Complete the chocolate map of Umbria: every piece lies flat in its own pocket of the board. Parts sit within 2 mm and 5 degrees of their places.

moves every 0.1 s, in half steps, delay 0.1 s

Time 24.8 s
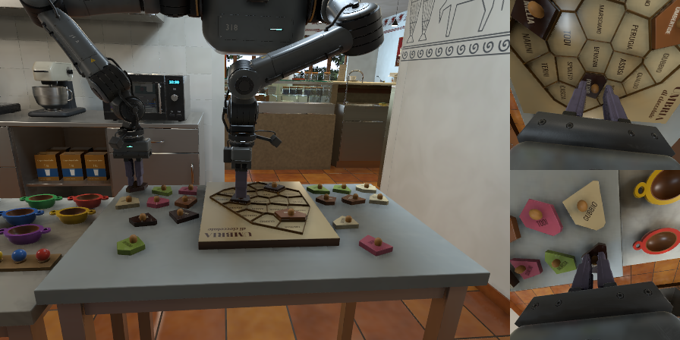C517 R410580467500600500400500490014e354460482 L488577445500600500502500400033e554475443

R592456468 L585490534
R608480463502502502500 L596498538500502500500e590488508
R614494460 L602500541e593488515
R614498460500502500500 L602500541e596488522
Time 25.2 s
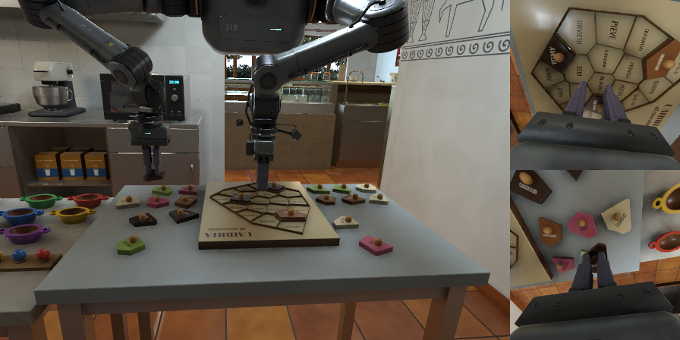C517 R429570461500600500400500492014e364464465 L505574452500600500501500400033e571472443

R612500462 L601502545e596488530
R614500462500502500500 L601500543
R614500462500502500500 L602500541
R614500462500502500500 L601500543500502500500
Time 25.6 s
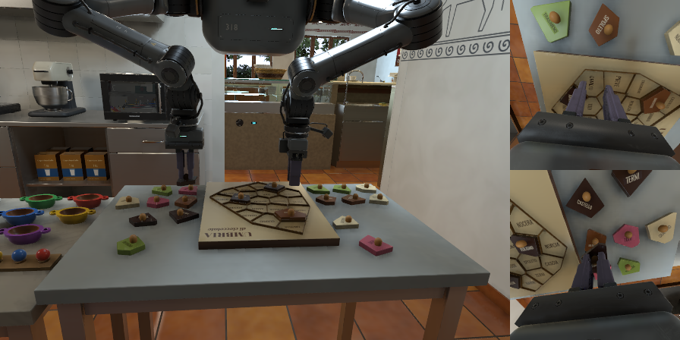C517 R453570452500600500400500493014e387470444 L527574461500600500501500400033e592470450

R612500464500502500500 L601500543e597478565
R612500462500502500500 L601500543e601484584
R612500462e613494468 L599500543e606494609
R614498462498502498500e618478473 L601502543e602496631
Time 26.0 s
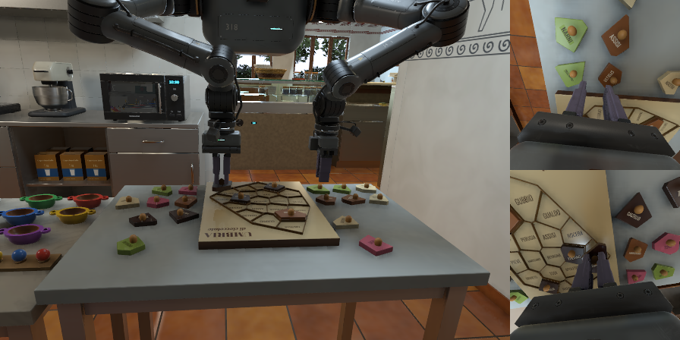C517 R478570444499600500400499494014e411474434 L550574470500600499500499400033e614466465

R612498462e613484484 L602500541e589482636
R606500462500502500500 L601502543500502500500e569470634
R586506470500502500500 L596508540e552472633
R562512478 L590514537e535474617
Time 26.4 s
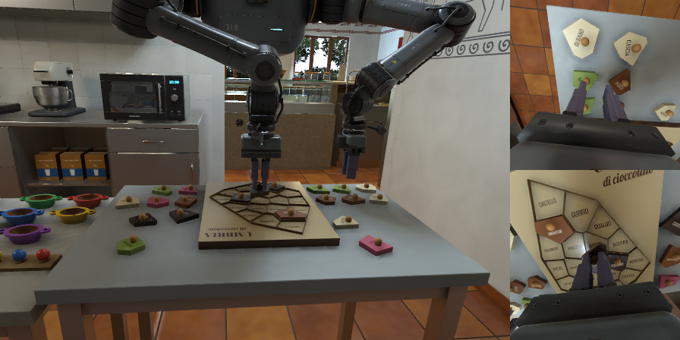C517 R503570435500600500400500496014e436471430 L572574480500600500500500400033e634463494

R531522490 L566518528e519480577
R511526496 L540520516e505492536
R498520498 L517516508e500500512
R498508500 L506508501e499502504
